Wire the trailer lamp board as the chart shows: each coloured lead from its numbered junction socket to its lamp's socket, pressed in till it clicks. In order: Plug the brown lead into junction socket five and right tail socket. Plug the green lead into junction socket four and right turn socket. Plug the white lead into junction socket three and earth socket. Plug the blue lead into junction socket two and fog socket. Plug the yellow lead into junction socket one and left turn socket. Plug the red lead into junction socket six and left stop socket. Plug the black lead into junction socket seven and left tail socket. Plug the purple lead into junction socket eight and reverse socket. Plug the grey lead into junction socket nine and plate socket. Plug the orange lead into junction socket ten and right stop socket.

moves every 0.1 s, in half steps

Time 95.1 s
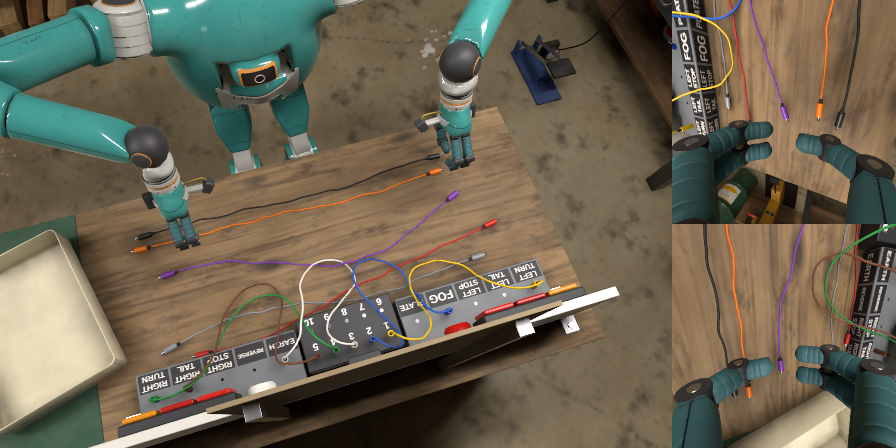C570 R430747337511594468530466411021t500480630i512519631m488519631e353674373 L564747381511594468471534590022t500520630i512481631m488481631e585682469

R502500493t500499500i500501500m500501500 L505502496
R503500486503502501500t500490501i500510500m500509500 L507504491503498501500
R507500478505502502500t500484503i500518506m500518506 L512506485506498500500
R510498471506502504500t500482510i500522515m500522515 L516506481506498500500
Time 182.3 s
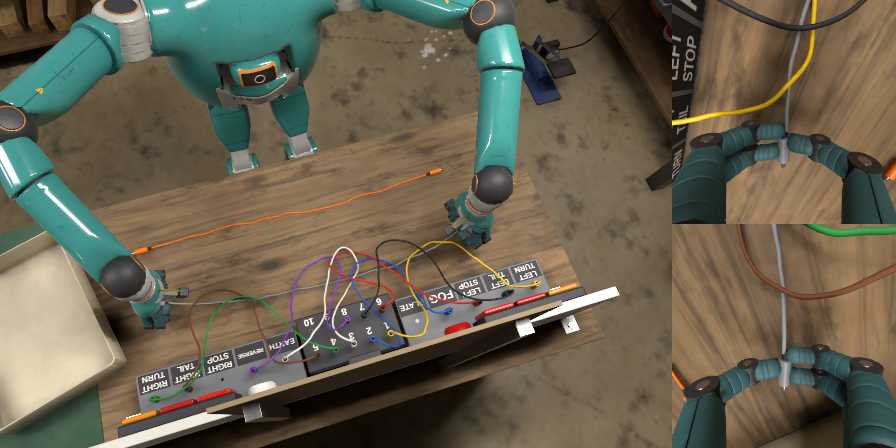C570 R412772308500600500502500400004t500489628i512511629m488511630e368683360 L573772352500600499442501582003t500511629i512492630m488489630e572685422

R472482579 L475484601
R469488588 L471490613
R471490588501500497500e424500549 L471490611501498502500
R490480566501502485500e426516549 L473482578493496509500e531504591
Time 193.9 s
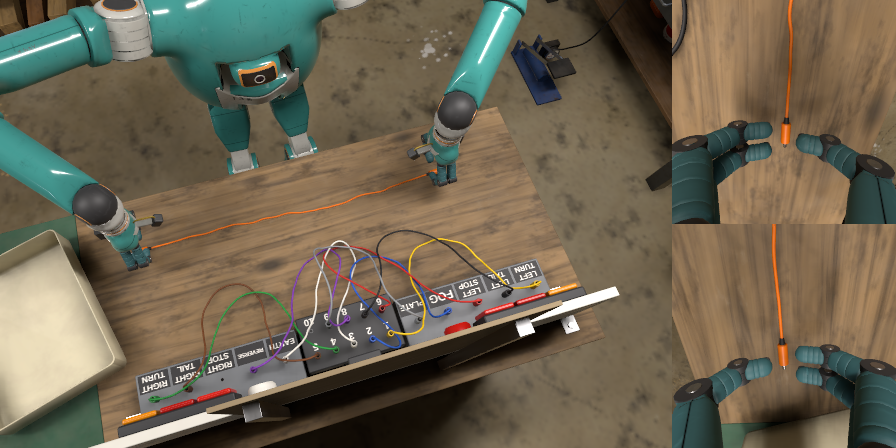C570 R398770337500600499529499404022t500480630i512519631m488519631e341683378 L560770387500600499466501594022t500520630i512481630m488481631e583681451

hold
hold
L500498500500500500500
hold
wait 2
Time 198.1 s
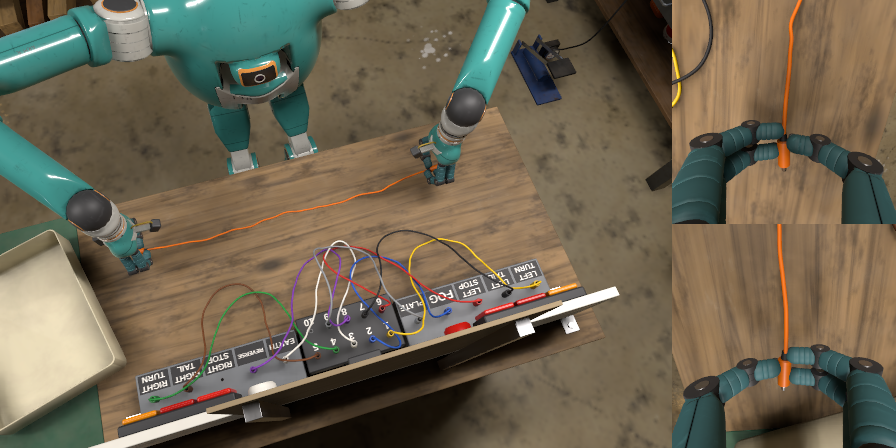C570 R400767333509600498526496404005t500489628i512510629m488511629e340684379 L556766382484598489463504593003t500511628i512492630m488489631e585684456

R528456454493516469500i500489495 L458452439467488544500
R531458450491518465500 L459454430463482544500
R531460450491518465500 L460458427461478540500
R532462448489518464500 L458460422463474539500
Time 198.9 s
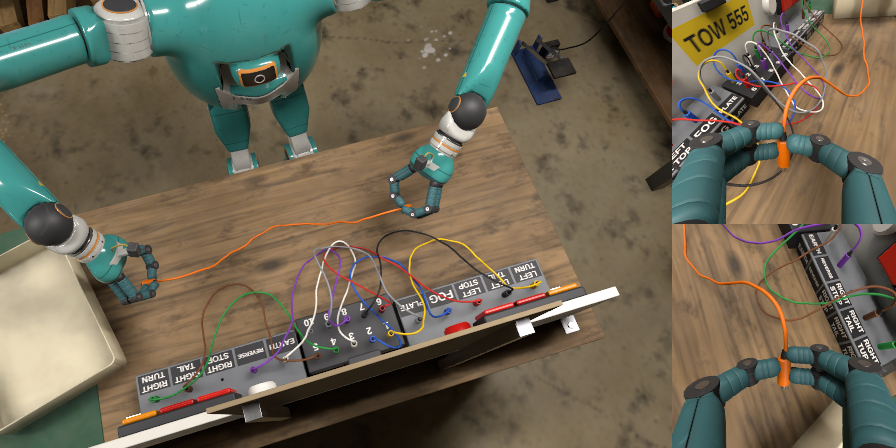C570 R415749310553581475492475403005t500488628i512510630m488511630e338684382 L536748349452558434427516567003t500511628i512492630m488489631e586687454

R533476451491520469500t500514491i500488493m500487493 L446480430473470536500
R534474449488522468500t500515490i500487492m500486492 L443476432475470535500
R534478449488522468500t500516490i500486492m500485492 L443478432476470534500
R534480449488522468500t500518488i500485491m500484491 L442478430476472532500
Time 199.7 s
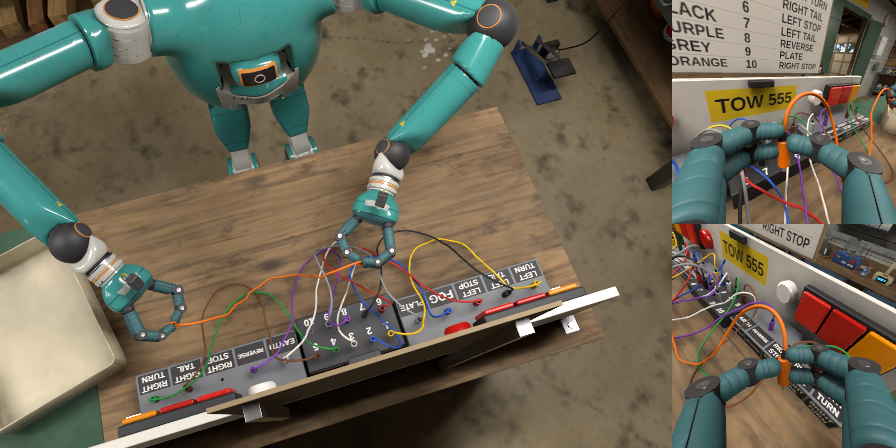C570 R430739289569547445451474417004t500489628i512510630m488511630e344688374 L515738319472513405404497528003t500511628i512492630m488489631e573693419

R541500444486528462500 L438502419486456503500
R542506446486530462500e543534454 L437510421488450496500
R542512446485530465500 L438516431493446492500
R541522449484532470500 L442524441497444491500
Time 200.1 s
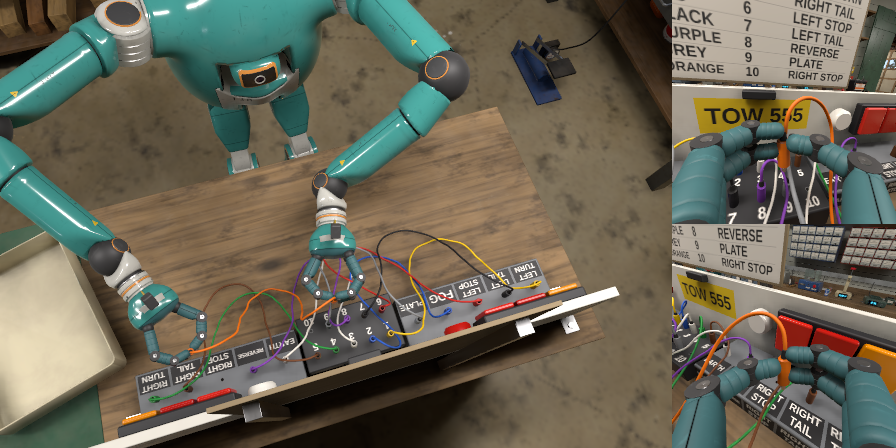C570 R438740277565523428430482431004t500489628i512510630m488511630e353695364 L503739301505503400400497495003t500511628i512492630m488489631e548701396

R536524454486532473500 L451524454497444491500
R533536462488530479500 L458536468499446492500
R528538472489528483500 L467544480502452493500
R523538481493524486500 L476546487502460495500
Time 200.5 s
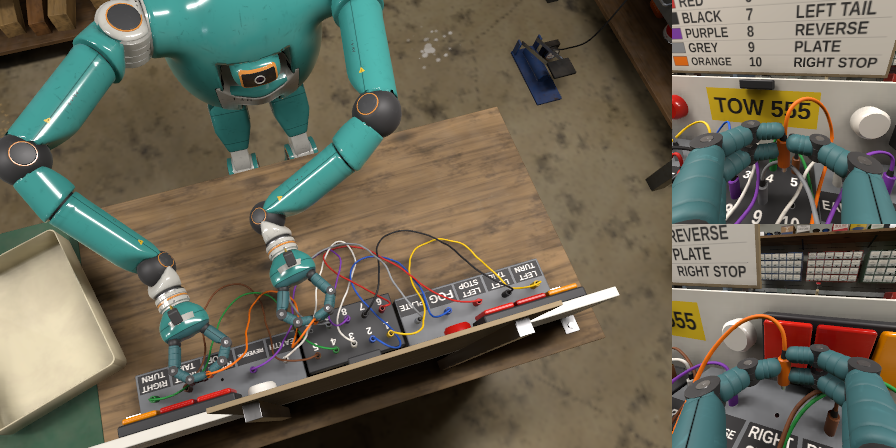C570 R446746266548503412413492452004t500489628i512510630m488511630e367705356 L494746292547500412412504453003t500511628i512492630m488489631e519713385

R514534486495518491500 L485544495501472497500
R510530492496512495500 L490540497499482498500
R505530496499508498500 L497536497
R502530499 L497534499499498498500
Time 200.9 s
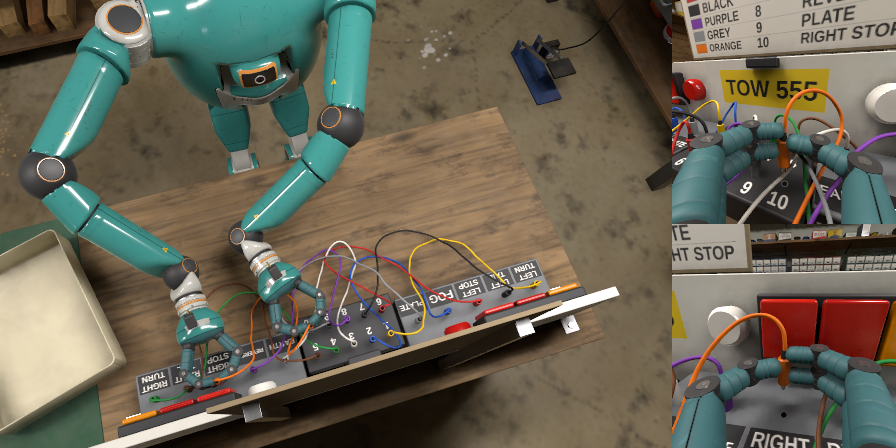C570 R448752264539499408408495461004t500489628i512510630m488511630e374712353 L492753292560499420420505440003t500511628i512492630m488489631e505723386

R500522500500500500500 L500520500
L498508501
R500500500
hold
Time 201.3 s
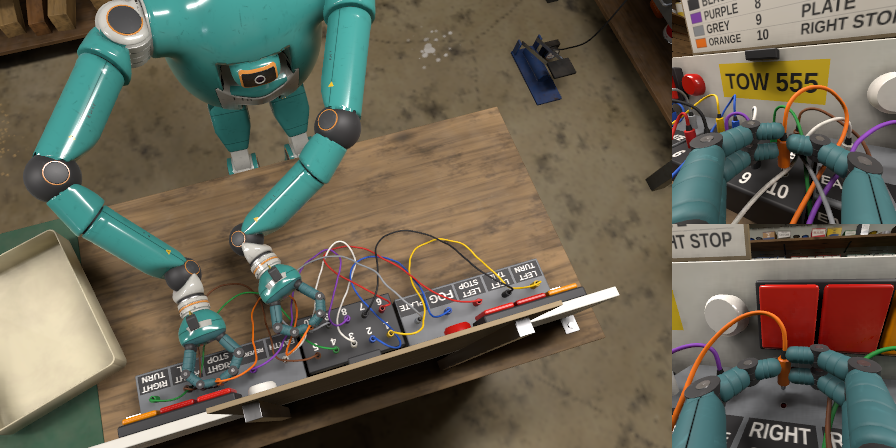C570 R448756264539499408408495462004t500489628i512510630m488511630e375714353 L492757292560498420420505440003t500511628i512492630m488489631e504725386

hold
hold
R508502497499500503500 L501500497
R516506496498502505500 L501502497
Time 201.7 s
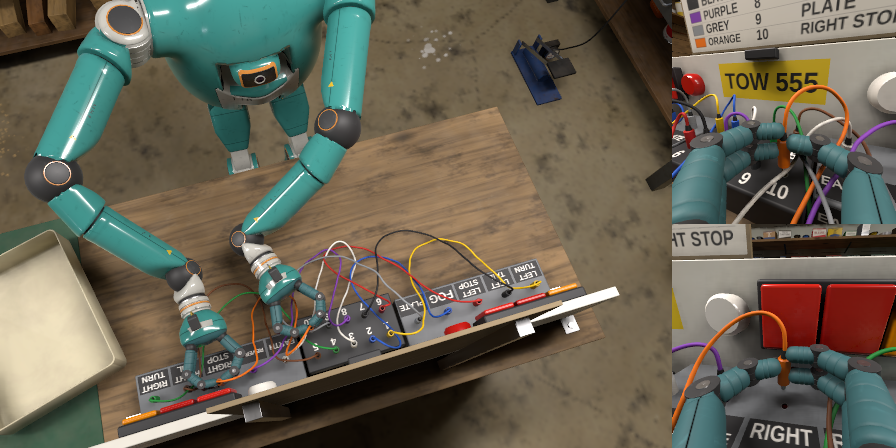C570 R449756264538499408408493462004t500489628i512510630m488511630e375714353 L492757291560498420420505440003t500511628i512492630m488489631e504725386

R516514496500502504500
R506518500 L499502498499500498500
R492512512
R483506523 L499502498
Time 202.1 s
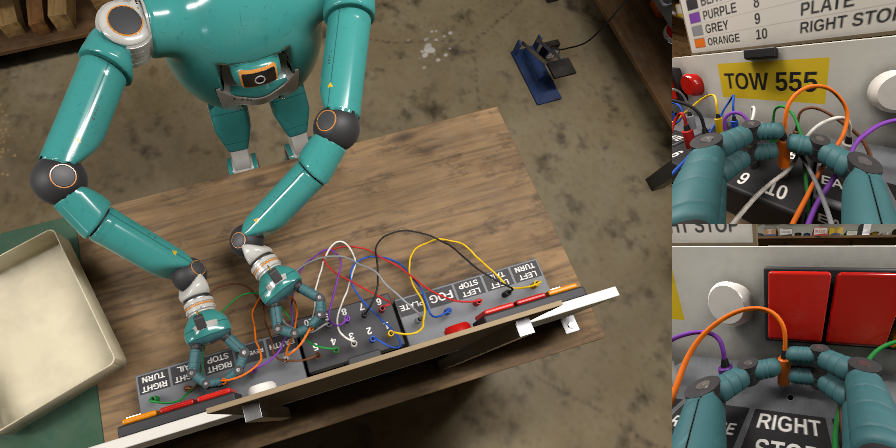C570 R450759265538500407408492462004t500489628i512510630m488511630e377716352 L492757291560498420420506440003t500511628i512492630m488489631e503726387

R478502527 L501500497499500498500
R480500527 L501502497
R487500518 L501502497
hold
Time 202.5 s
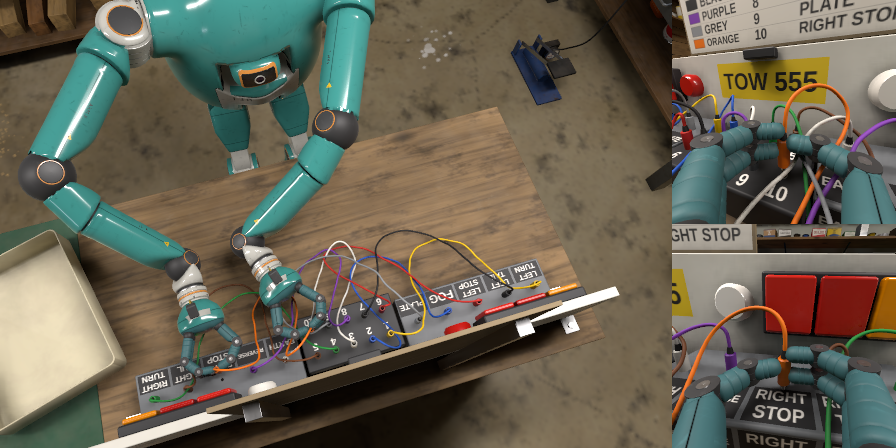C570 R446759270538500407408492462004t500489628i512510630m488511630e372715354 L492757291560497420420506440003t500511628i512492630m488489631e502726387

R505498490 L501502497497500499500
R509496478
R509496478
R505498485 L499500498
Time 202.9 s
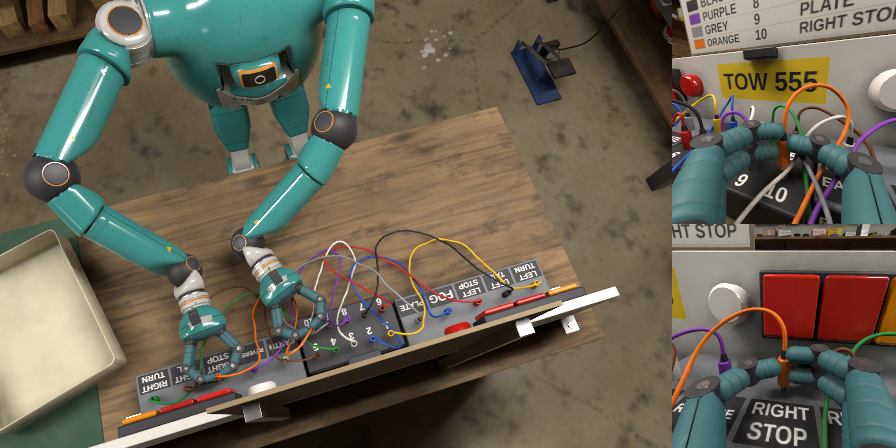C570 R448758267538499407408492463004t500489628i512510630m488511630e374715353 L492758290560496420421506440003t500511628i512492630m488489631e502727387

R502502493 L499506498
R501506497 L500512500
R500512500 L500516500e486510507
R500518500 L500520500502500499500e486512507
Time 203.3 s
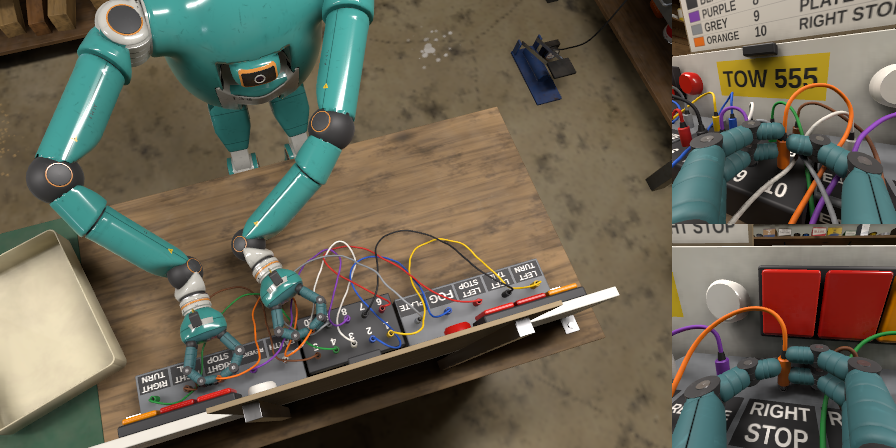C570 R448759266538499407408492463004t500489628i512510630m488511630e375716353 L492759290560495420421506440003t500511628i512492630m488489631e500728388

R502524499 L500526500505500502500
R502532499 L500534500508500505500
R502534499 L499536498
R502538499 L497542499506500504500
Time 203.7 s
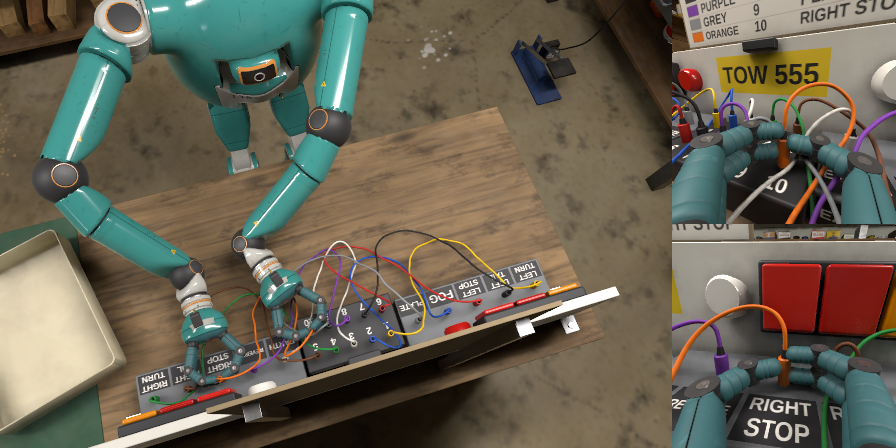C570 R448762266537498407407492463004t500489628i512510630m488511630e376718353 L492760290561497420421506439003t500511629i512492630m488489631e499729388

R500536500505498502500 L498542501
hold
R501522497 L499526498
R501514497 L501518497
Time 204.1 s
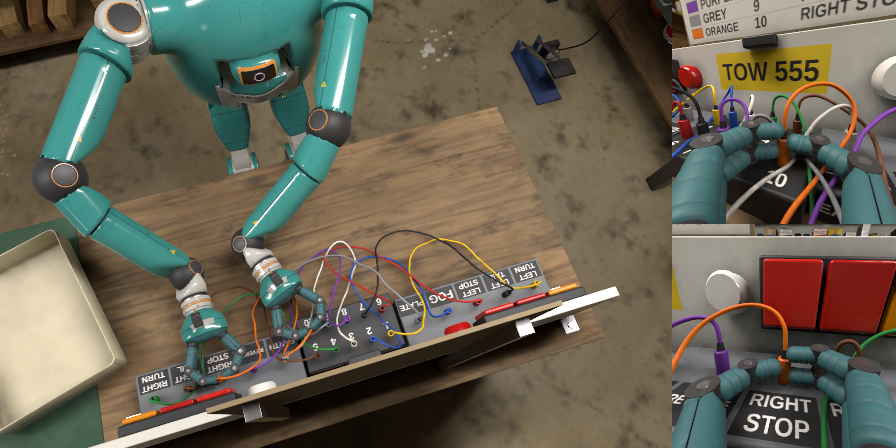C570 R448762266538499407408491463004t500489628i512510630m488511630e376718353 L492761291561499420421506439003t500511629i512492630m488489632e499730388

R501510497 L501516497
R501508497 L501512497
L501512497502500499500
hold
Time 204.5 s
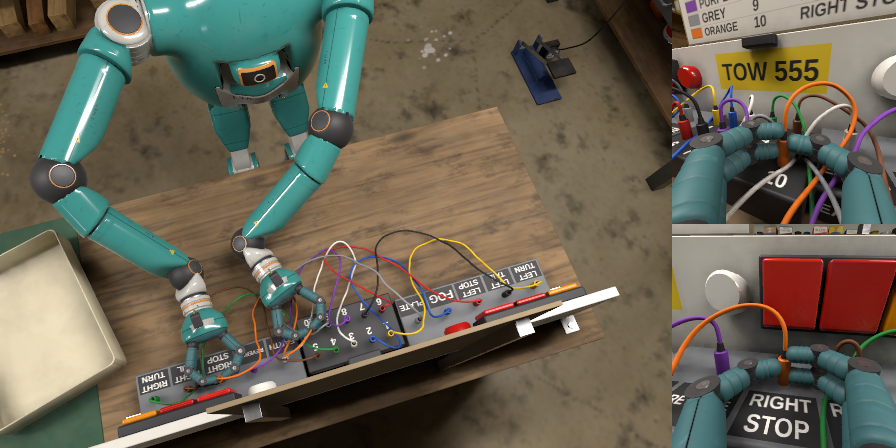C570 R448762266538500407408491462004t500489628i512510630m488511630e376717353 L492761291561499420421506439003t500511629i512492630m488489632e500729388

hold
hold
R502502499 L501506497
R502498499 L501500497
hold
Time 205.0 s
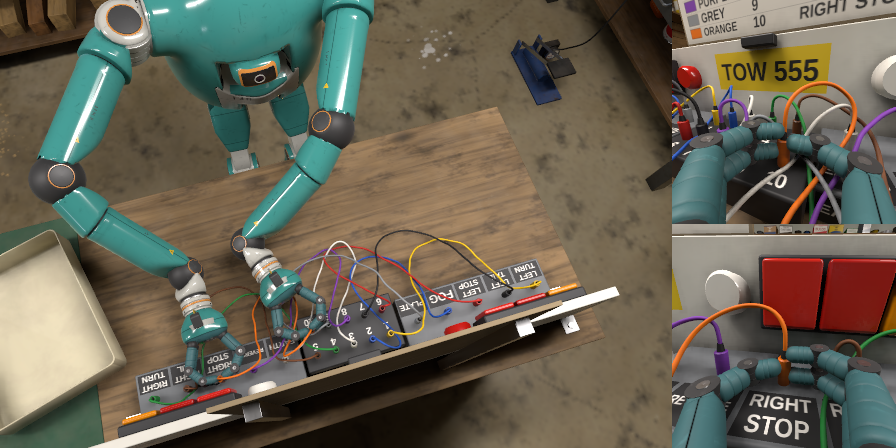C570 R448762266538500407408491462004t500489628i512510630m488511630e375717353 L492761291561499420421507440003t500511629i512492630m488489632e501728388

hold
hold
R501500497t500516489i500486491m500485491 Lt500483488i500514491m500517489
R501502497t500507495i500494496m500493496 L502504499t500492494i500505496m500508494
Rt500497500i500504499m500503499 Lt500503500i500494500m500498498
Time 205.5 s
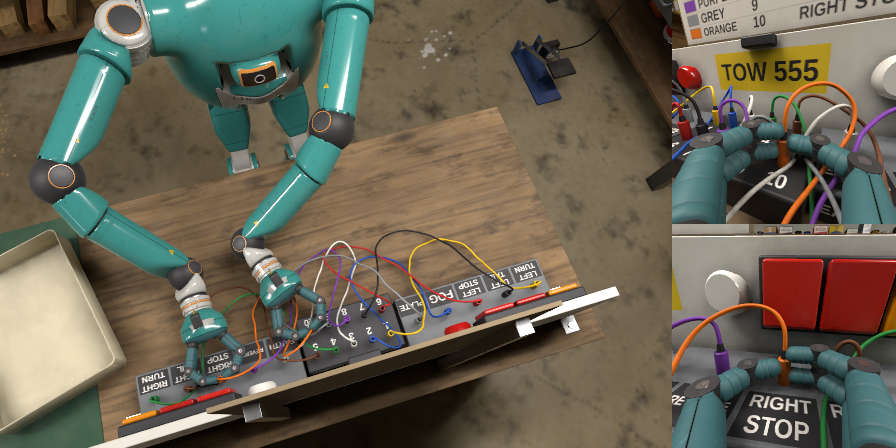C570 R448762266538500408408491462005t500489628i512510630m488511630e375717353 L492761291560499420421507440003t500511629i512492630m488489632e501728388

Rt500493501i500507500m500506500 Lt500507501i500491501m500494499
Rt500493501i500507500m500506500 Lt500508501i500490501m500494499
R500504500t500494501i500506501m500505501 Lt500508502
Rt500498501i500502501m500504501 Li500498500m500498500
